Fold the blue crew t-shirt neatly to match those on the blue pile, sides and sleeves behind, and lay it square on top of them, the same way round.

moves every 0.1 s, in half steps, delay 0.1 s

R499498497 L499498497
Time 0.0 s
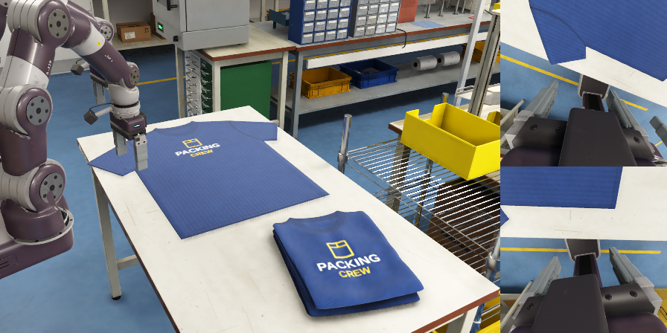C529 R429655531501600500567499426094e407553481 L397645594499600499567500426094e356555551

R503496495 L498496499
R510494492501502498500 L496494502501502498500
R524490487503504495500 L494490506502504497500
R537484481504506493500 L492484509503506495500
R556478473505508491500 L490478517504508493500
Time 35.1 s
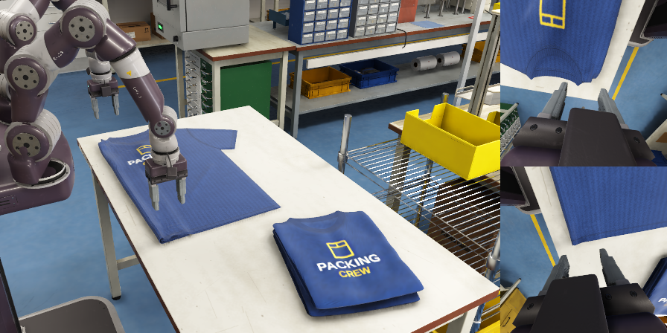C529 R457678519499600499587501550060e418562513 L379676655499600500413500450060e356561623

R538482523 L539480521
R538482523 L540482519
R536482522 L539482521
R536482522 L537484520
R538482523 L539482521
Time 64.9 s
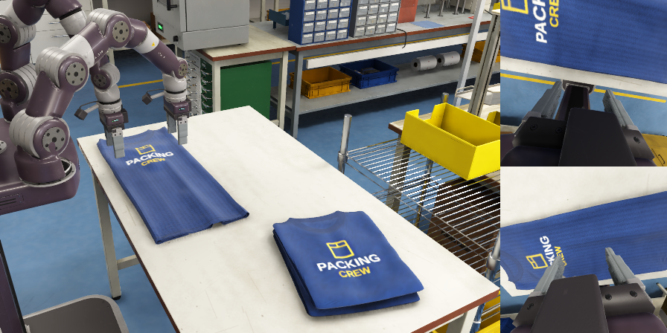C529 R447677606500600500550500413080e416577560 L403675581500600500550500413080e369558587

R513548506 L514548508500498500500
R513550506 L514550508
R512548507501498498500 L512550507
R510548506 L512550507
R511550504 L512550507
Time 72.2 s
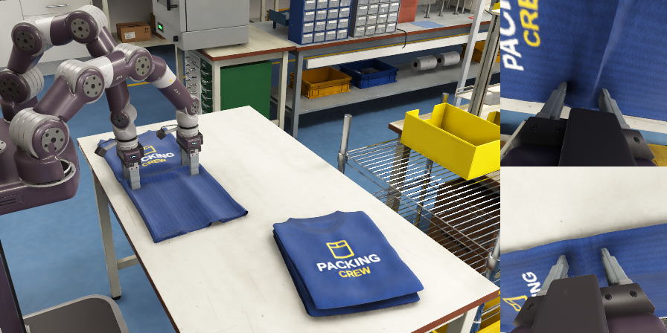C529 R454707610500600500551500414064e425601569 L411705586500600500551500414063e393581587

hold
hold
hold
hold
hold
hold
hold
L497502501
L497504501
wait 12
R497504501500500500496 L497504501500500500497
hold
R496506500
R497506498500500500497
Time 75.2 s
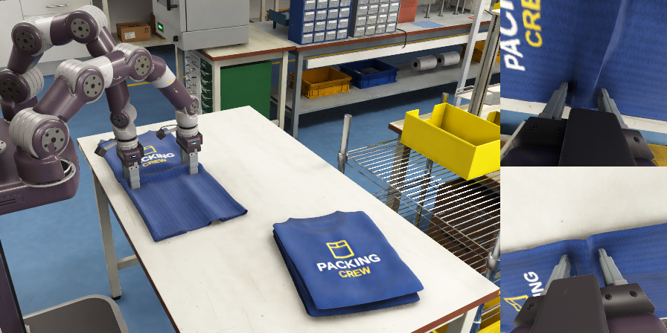C529 R454707610501600500551500414055e425600569 L411705586500600500551500414057e393581587

R497504498 L497504501500500500497
R497504498499500502497
R496506500499500502497 L497504501500500500497
R497506501500500500497
hold
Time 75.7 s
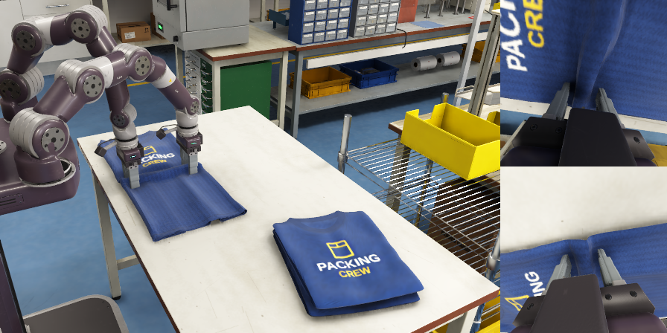C529 R454707610501600500551500414050e425601569 L411705586500600500551500414051e393581587

R497504498500498500497 L497504501500500500497
hold
R497506498 L497504501499500502497
hold
R497506498499500502497 L497504501500500500497
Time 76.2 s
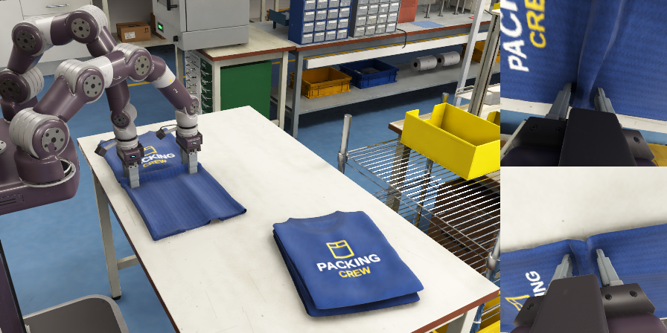C529 R454707610501600500551500414048e424600569 L411705586500600500551500414046e393581587

R497506498499500502497
R497506498500500500497
hold
R497506498500500500497 L497504501500500500496
R496504500
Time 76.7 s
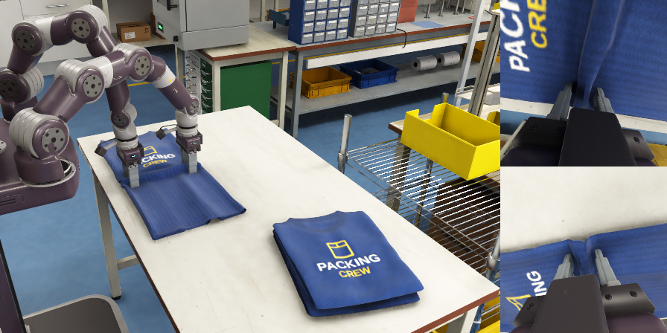C529 R454707610501600500551500414040e424600569 L411705586500600500551500414040e393581587

hold
R498506499
R498506499499500502496 L496504502500500500496
R496506500
R496506500
L496504500500500500497
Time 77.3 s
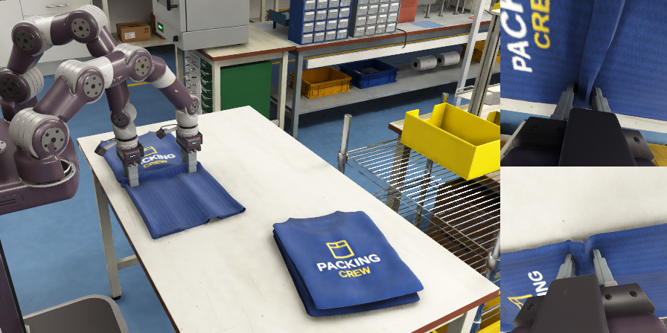C529 R454707611500600500551500414036e424601569 L410705586500600500551500414037e393581587

R496504500500500500495 L497504501500500500495
L497504501
R497506498
hold
R497506498500500500496 L497504501500500500496
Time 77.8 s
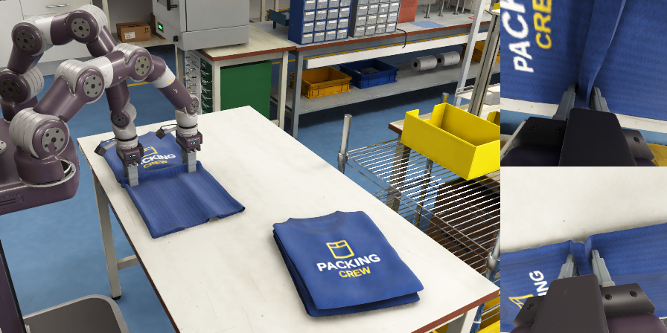C529 R454707611501600500551500414032e424601569 L410705587500600500551500414032e393580587

R496506500
hold
L497504501
R497506498499500502496 L497504501500500500495
hold
R496504500 L497504501
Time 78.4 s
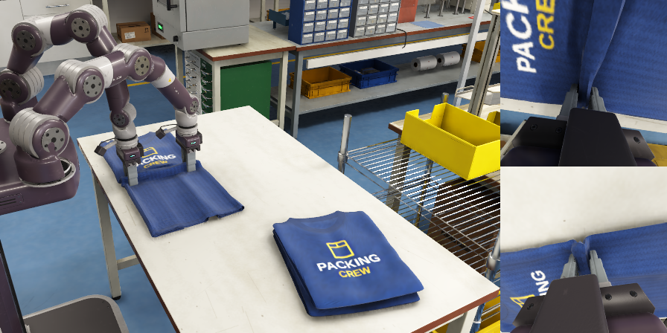C529 R454707611500600500551500414025e424601570 L410705587500600500551500414025e393580588

hold
R497506498500500500495 L496504500500500500496
hold
R497506498 L497504501500500500497
hold
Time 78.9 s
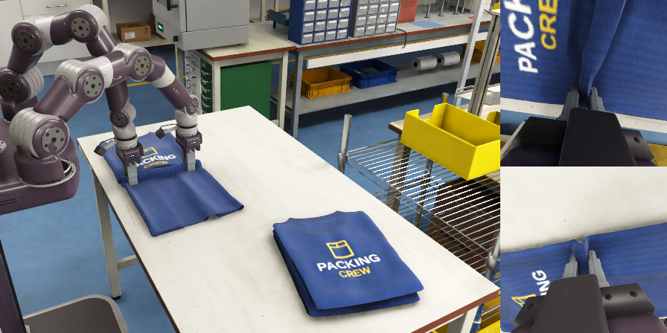C529 R454707611501600500551500414021e424601570 L410705587500600500551500414019e393580588

R497504498500500500495 L497504501500500500497
R496506500
hold
hold
R496506500499500502491 L497506501499500502492
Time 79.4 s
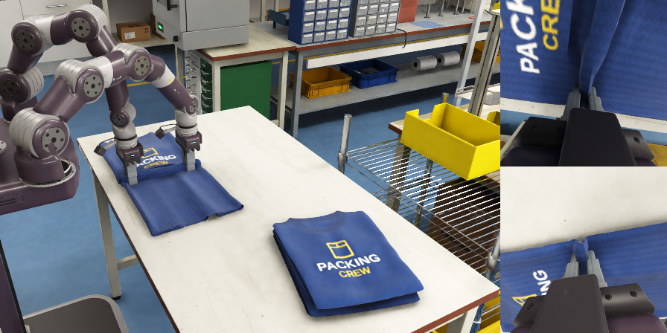C529 R454707611501600500551500414017e424601570 L410705587501600500551500414017e393580588

R496504500499500502491 L497504501499500502492
R498506499502500501494 L497504501502500501494
R498506499502500501494 L497504501502500501494
R497506498499500502495 L496504500500500500500
R497506498497500501495
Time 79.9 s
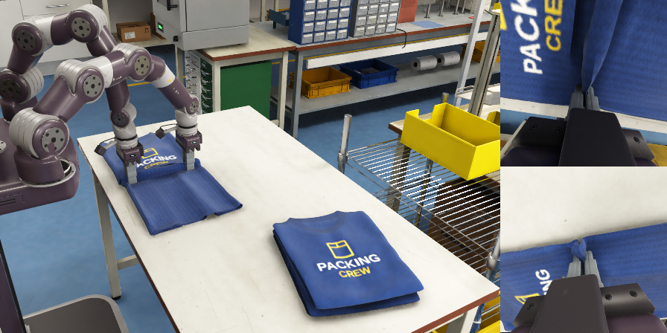C529 R454706611500600500551500414010e424601570 L410705587500600500551500414008e393580588

R497506498500500500495
hold
R497504498
hold
R497506498
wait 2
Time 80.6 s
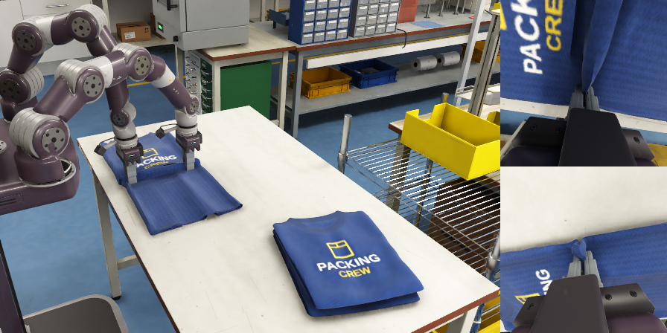C529 R454706611500600501551501414009e424600569 L410705587500600500551500414008e393580588

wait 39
R497504498
R497500498 L497500501
R497492498e501494503 L497490501e503492499
R498482499e501482503 L498480499e503480499
R498470499e501474503 L497470498e503470499
R497462498e499466502 L497462498e500464500
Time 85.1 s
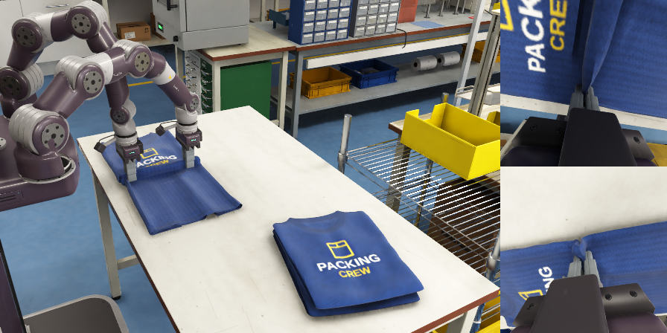C529 R454701611500600500551500414009e424596569 L410700587500600500551500414008e393576588

R498454499e499458502 L498454499e497458501
R498450499e500456500 L498450499e497454501
R498452499e500458500 L498452499e500456500
R498454499e499460502 L498456499e500458500
R498458499e501462503 L498458499e500460500
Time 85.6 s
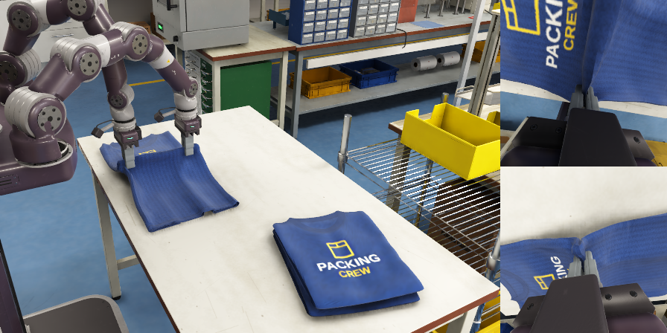C529 R453690611500600500551500414009e424584569 L410688587500600500551500414008e392564588

R498458499e501462503 L498458499e502460501
R498456499e501460503 L498458499e502460501
R498456499e500460500 L498458499e502460501
R498458499e502464501 L498460499e502460501
R498460499e501464503 L498460499e503462499
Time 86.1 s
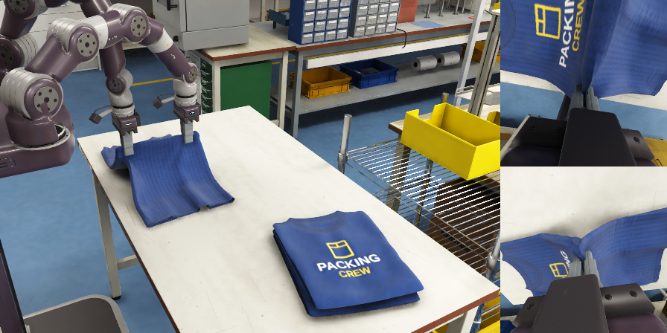C529 R453677611500600500551500414009e424573569 L410676587500600500551500414008e392552588

R498458499e501462503 L498458499e502460501
R498458499e502462501 L498458499e502460501
R498460499e502464501 L498460499e502462501
R499462497e502464501 L498462499e502464501
R499458497e500462500 L498458499e500460500
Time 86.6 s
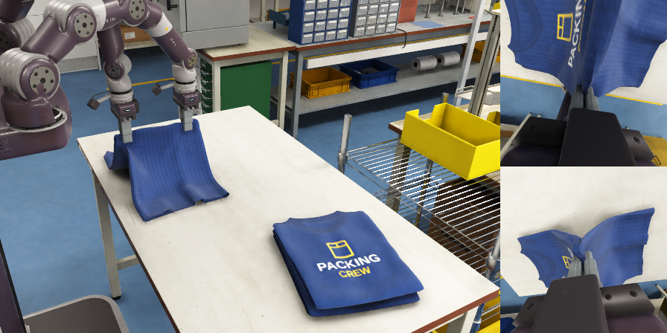C529 R453668611500600500551500414009e424562569 L410666587500600500551500414008e392542588

R498456499e500462500 L498458499e500460500
R498458499e501464503 L497460498e500462500
R498462499e501466503 L497462498e503464499
R498460499e501464503 L499460497e502462501
R498458499e501462503 L498458499e500462500
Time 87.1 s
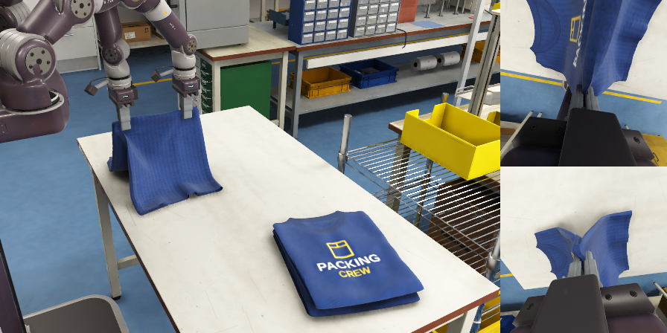C529 R454656611500600500551500414009e424551569 L410654587500600500551500414008e392531588

R498458499e500462500 L498458499e500460500
R498458499e500464500 L498460499e502462501
R498460499e502464501 L498462499e502464501
R498460499e501464503 L498460499e500462500
R498460499e502464501 L498460499e500462500
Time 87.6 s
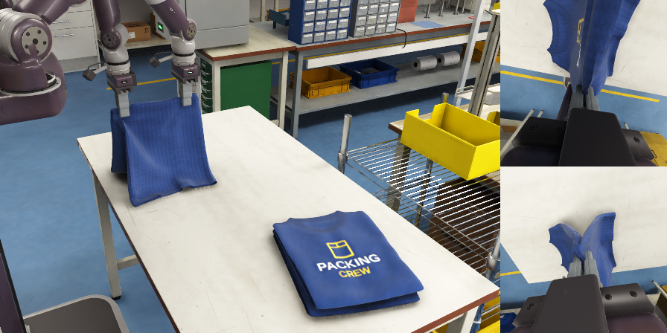C529 R454645611500600500551500414009e424540569 L410643587500600500551500414008e392520588

R498460499e500464500 L498462499e502464501
R497462498e502466501 L498464499e502466501
R498464499e502468501 L497464498e502466501
R498468499e501470503 L497466498e503468499
R499474497e502474504 L498474499e507474500
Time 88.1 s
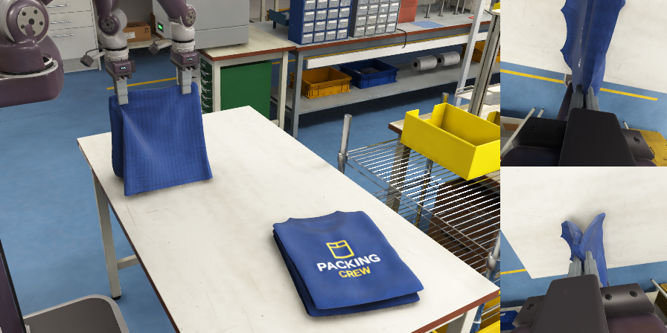C529 R453636611500600500551500414009e424531569 L410634587500600500551500414008e392510588

R499482497e502484504 L498484499e507484500
L499492497
R498496499
L498496499
hold
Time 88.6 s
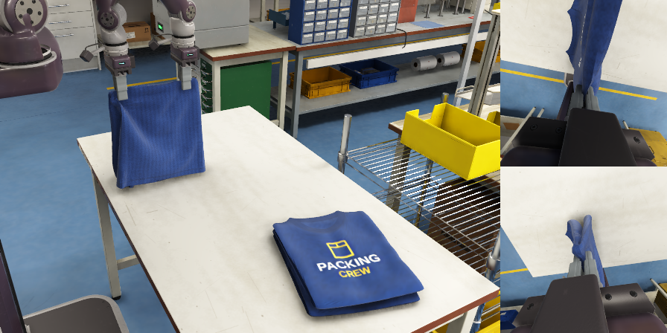C529 R454635611500600500551500414009e424528570 L410633587500600500551500414008e393508588

hold
hold
hold
hold
hold
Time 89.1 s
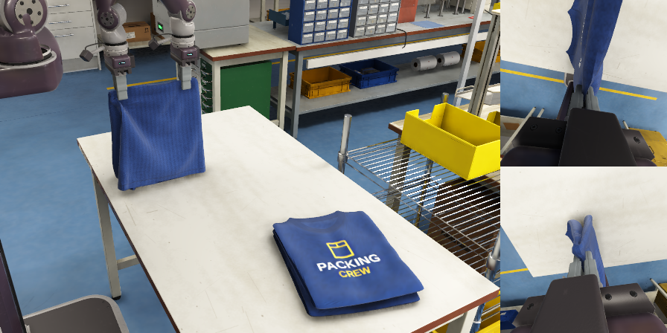C529 R454635611500600500551500414009e424528570 L410633587500600500551500414008e393508588

hold
hold
hold
hold
hold
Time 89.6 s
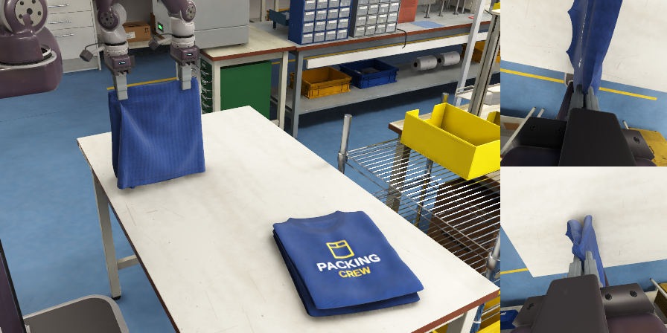C529 R454635611500600500551500414009e424528570 L410633587500600500551500414008e393508588

hold
hold
R498496499498498499500 L498496499
R498494499 L498494499
R497490498 L498490499
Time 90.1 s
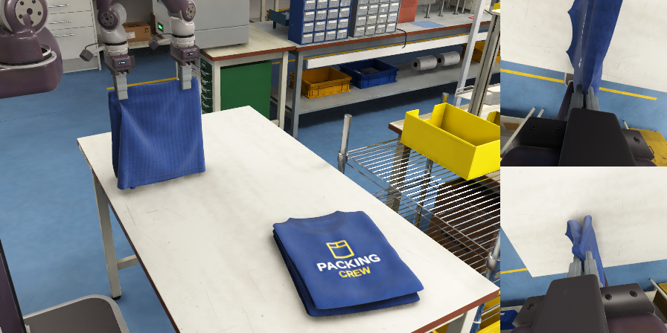C529 R454634611500600500551500414009e424528570 L410632587500600500551500414008e393508588

R497484498 L497486498
R497480498 L497482498
R498476499 L497478498
R498474499 L499474497
R499472497 L501470498
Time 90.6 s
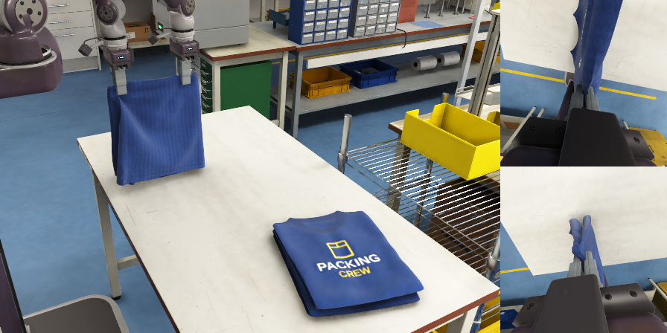C529 R453630611500600500551500414009e423525569 L410628587500600500551500414008e390504588

R499470497 L498470499500502500500
R500470496500502500500 L499470502
R502470497500504500500 L499472502500504500500
R505474496500506500500 L501474503500506500500
R507478492500508500500 L502478504500506500500
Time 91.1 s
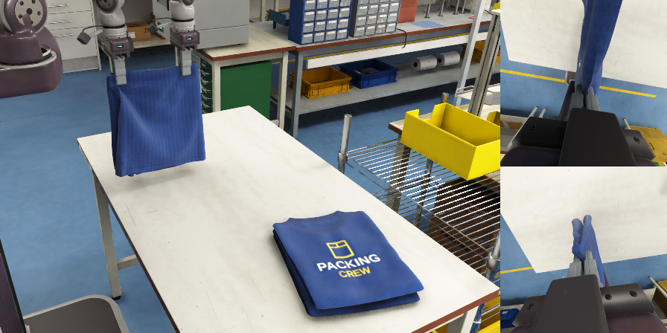C529 R455622611500600500548500413009e423520567 L410620588500600500548500412008e385498589

R508480491500508500500 L503480507500508500500
R510482492498510499500 L502482508502510501500
R511484490498512499500 L503484507502512501500
R513486489500512500500 L505486508500512500500
R513488489500512500500 L505488510501512498500
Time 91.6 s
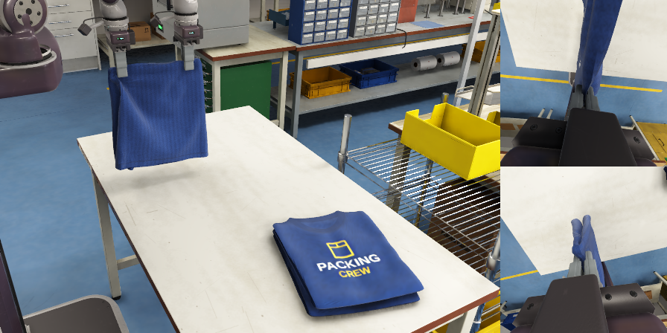C529 R458618608500600500540499408009e424518565 L412616591500600500539500408008e383496591

R512488488500514500500 L505490510501514498500
R512488488500514500500 L505490510500514500500
R513490489500514500500 L505490510500514500500
R513490489500514500500 L505492510500514500500
R513490487500516500500 L507492511500514500500
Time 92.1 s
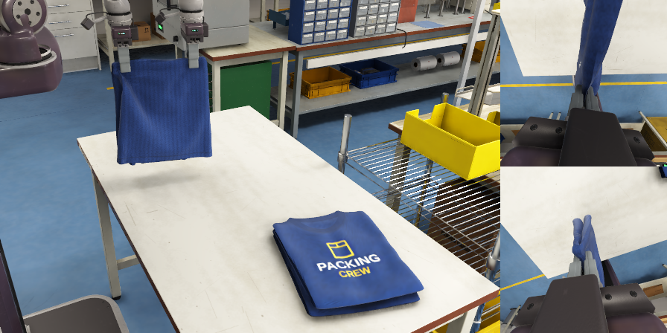C529 R462616606500600500529500404009e426517563 L414614593500600500528500404008e382495593

R513490487500516500500 L506490513502514501500
R510492487500514500500 L507490511503514499500
R509492489500512500500 L508492510501512498500
R509492489498512499500 L507494509500512500500
R508494491498510499500 L505494508500510500500
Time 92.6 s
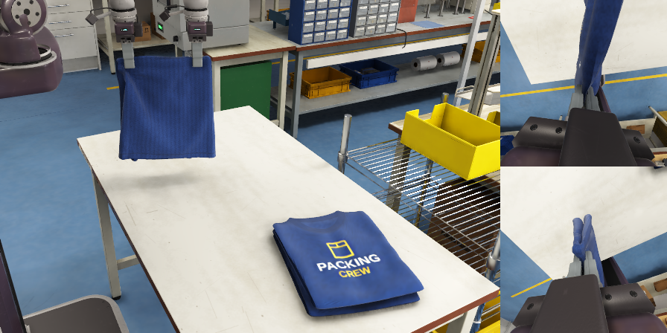C529 R465614603500600499516499401009e427516561 L416612597500600500516500401008e382494595

R505496491500508500500 L501494505500508500500
R501496494500506500500 L502494504500506500500
R500494496501504498500 L501496503
L500498500501502498500
R499498497500502500500 L498498499
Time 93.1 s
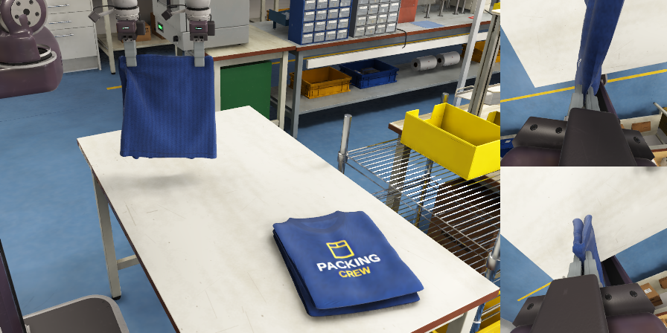C529 R467613602501600500512500401009e427515560 L417612598500600500511500401008e382494595

L498498499500502500500
R498498499
hold
hold
hold
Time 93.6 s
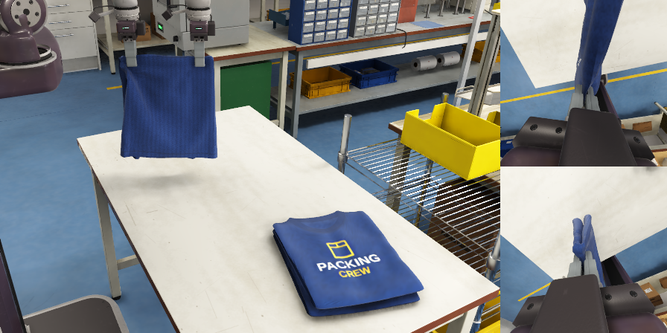C529 R467613602500600499511499401009e428515560 L417612598500600500511500401008e382494595

R497496498 L497496498
R495496497
hold
L497498498
hold
hold
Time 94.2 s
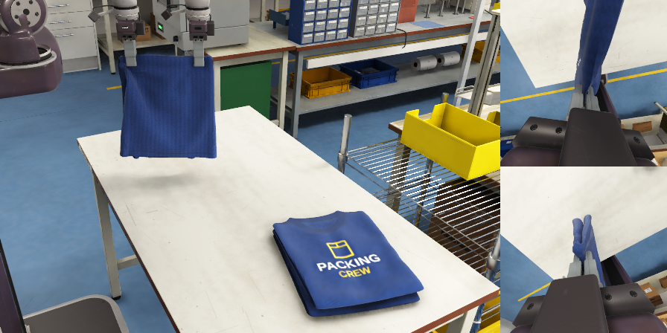C529 R466613602500600499511499401009e427515560 L417611598500600500511500401008e382494595

R498498499
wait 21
B500499500
B502495501
B505488502
B509480504
B512473505
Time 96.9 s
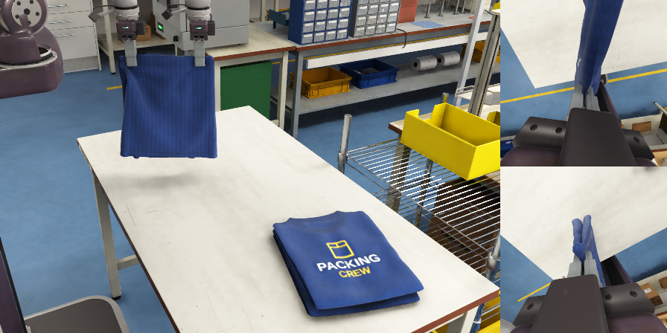C529 R468613601501600499512499401009e432515557 L418611597501600500511500401008e386494592

B515466507
B518460508
B520455509
B522450509
B524446510
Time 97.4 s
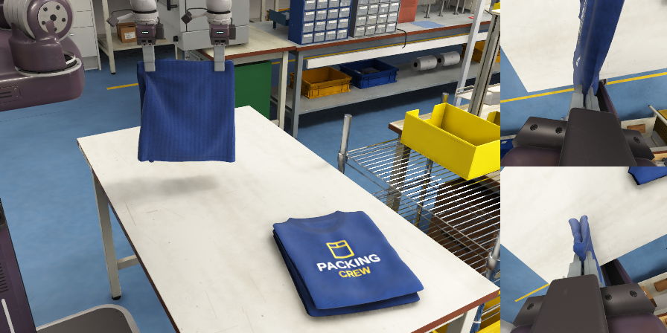C529 R488613589500600499515499401009e451515545 L439611583500600500514500401008e404494579

B526442511
B528439512
B529437512
B529436513
B529435513
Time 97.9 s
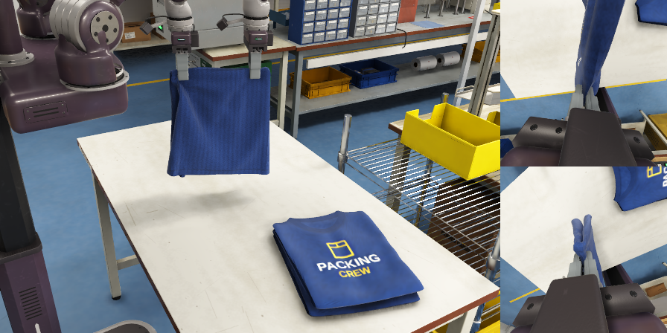C529 R516613574500600499519499402009e481515529 L467611566500600500519500402008e432494560

B529436512
B528437512
B527439512
B526442511
B525446510
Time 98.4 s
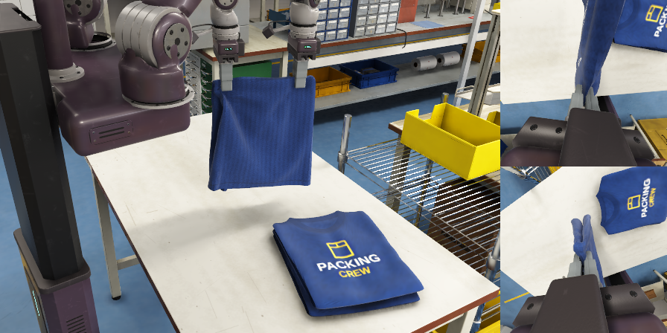C529 R542613561500600500523499403009e511515513 L493611551500600500523500403008e461494542

B523450510
B520455509
B517461508
B514467506
B512473505
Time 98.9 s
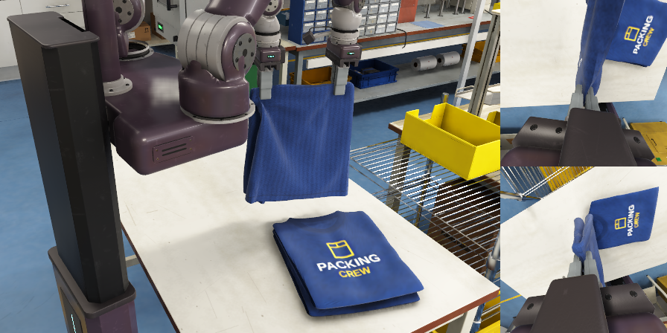C529 R565613550500600500527500404009e533515503 L517611539500600500526500404008e482494531

B509480504
B506488503
B502495501
hold
hold
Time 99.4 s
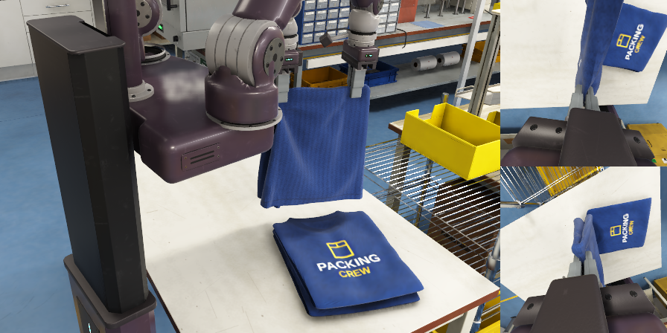C529 R571613549500600500528500404009e538515501 L522612537500600500527500404008e487494528

hold
hold
hold
hold
hold
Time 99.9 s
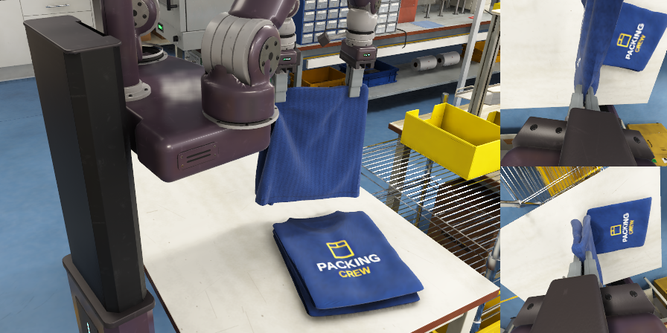C529 R570613549500600499528499404009e538515501 L522612537500600500527500404008e488494528

hold
hold
hold
hold
hold
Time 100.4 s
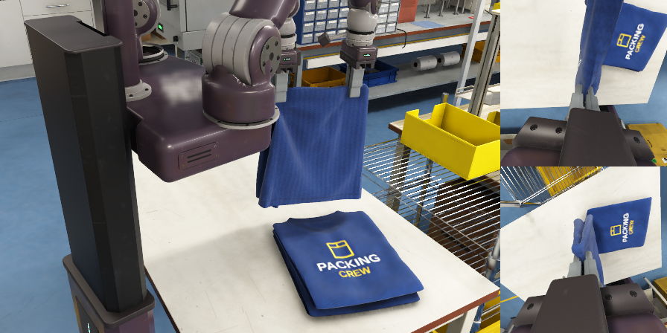C529 R570613549500600499528499404009e538515501 L521611537500600500527500404008e487494528

hold
hold
hold
hold
hold
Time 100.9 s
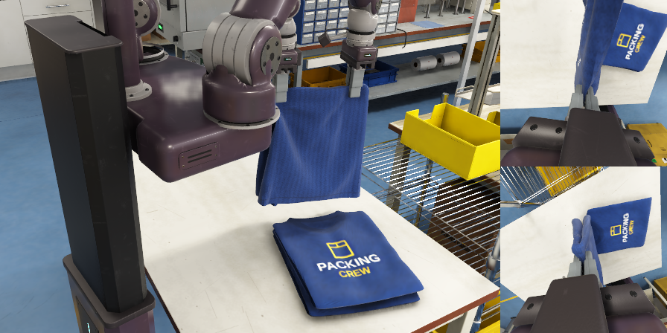C529 R570613549500600499528499404009e538515501 L522611537500600500527500404008e487494528

hold
hold
hold
hold
hold
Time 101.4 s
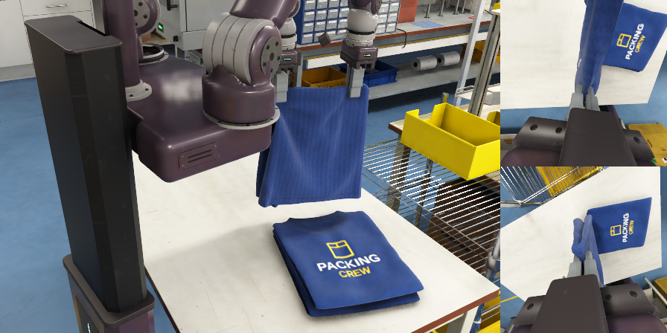C529 R570613549500600499528499404009e538515501 L522611537500600500527500404008e487494528

hold
hold
hold
hold
R498500499 L498500499
R500500500 L498502499
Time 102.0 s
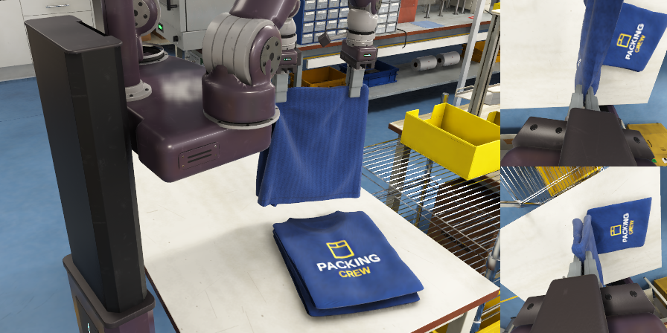C529 R570613549500600499528499404009e538515501 L522612537500600500527500404008e488494528

R500502500502500501500 L500502500500498500500
R499504502 L502504501
R501508503 L501508503
R502510504 L501510503
R504512505501498498500 L502514504
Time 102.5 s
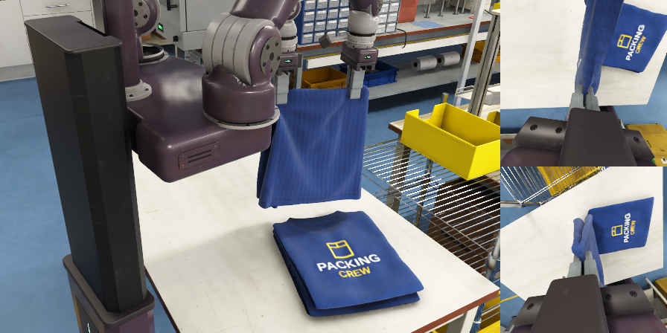C529 R570615550500600500528500404009e539517502 L522613537500600500528500404008e489496529

R503514507 L502516504
R503518507 L501518505500498500500
R505518508 L503520507
R505520508500498500500 L506520506
R505522508 L507522504
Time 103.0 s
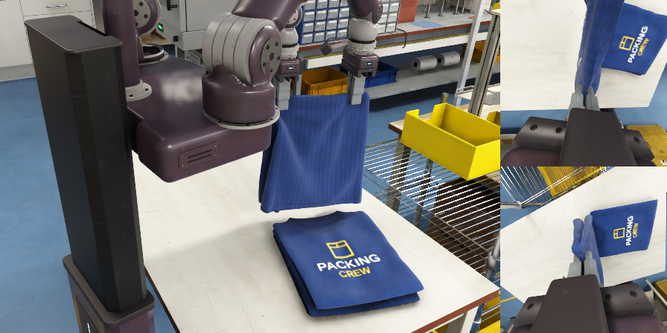C529 R572621552500600500529500404009e541522504 L524619539500600500529500404008e493500531

R504522505 L506520501
R506518501 L505520499500498500500
R507516497 L506518494
R505516491 L506516490
R507512485501498498500 L508512484
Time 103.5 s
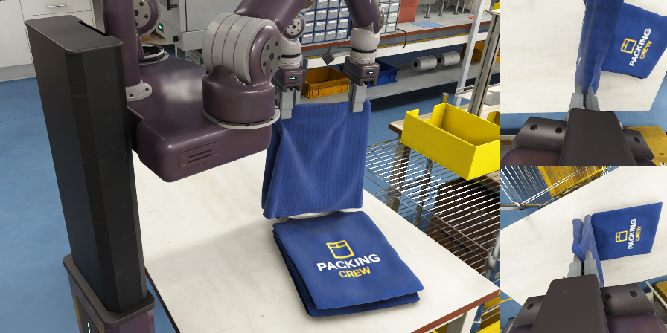C529 R574627552500600500529500404009e543527505 L526625539500600500530500404008e498505531

R508508479 L506508478
R508506475500500500500 L507506474
R507506469 L507506469
R507508469 L505508468
R507510469 L505512468501498498500
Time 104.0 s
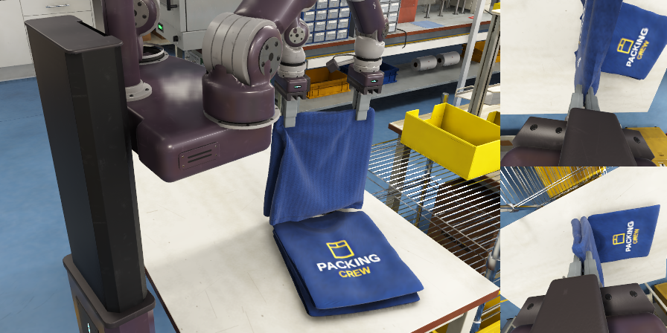C529 R577630546500600500530500405009e545526502 L528628532500600500530500405008e500507527

R507514469 L506514471
R506516471 L506514471500500500500
R505516473 L506516471
R505518473502500501500 L505518473502500501500
R506518471 L505518473
